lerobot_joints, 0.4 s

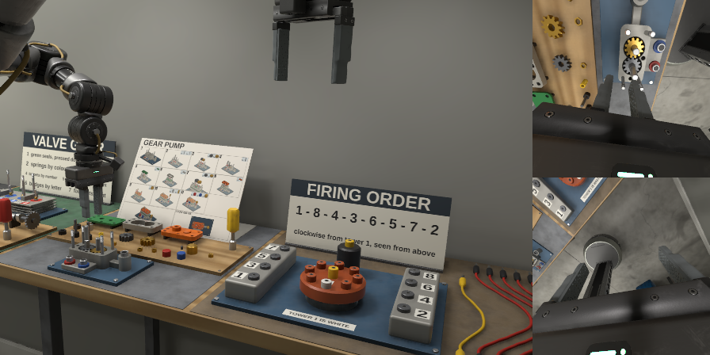R joints -30 147 39 90 -82 46 128, 499 -390 486, 0 0 -100, 0 -100 0, 110. L joints 95 44 -115 128 -70 -10 101, 399 287 126, 0 -1 -100, -94 -34 0, 26. Torso joints 865. Camera 36 -891 484, 60 77 -22, 79 -61 3
{"right_j1.pos": -30.3, "right_j2.pos": 146.7, "right_j3.pos": 39.1, "right_j4.pos": 90.3, "right_j5.pos": -82.0, "right_j6.pos": 46.2, "right_j7.pos": 128.0, "right_grip.pos": 100, "left_j1.pos": 95.2, "left_j2.pos": 44.4, "left_j3.pos": -114.9, "left_j4.pos": 127.9, "left_j5.pos": -70.4, "left_j6.pos": -9.9, "left_j7.pos": 100.6, "left_grip.pos": 24, "t1.pos": 865.0}

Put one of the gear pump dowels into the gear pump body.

{"right_j1.pos": -30.4, "right_j2.pos": 146.7, "right_j3.pos": 39.1, "right_j4.pos": 90.3, "right_j5.pos": -82.0, "right_j6.pos": 46.2, "right_j7.pos": 128.1, "right_grip.pos": 100, "left_j1.pos": 97.3, "left_j2.pos": 57.2, "left_j3.pos": -118.5, "left_j4.pos": 122.4, "left_j5.pos": -68.7, "left_j6.pos": -8.0, "left_j7.pos": 64.1, "left_grip.pos": 24, "t1.pos": 865.1}
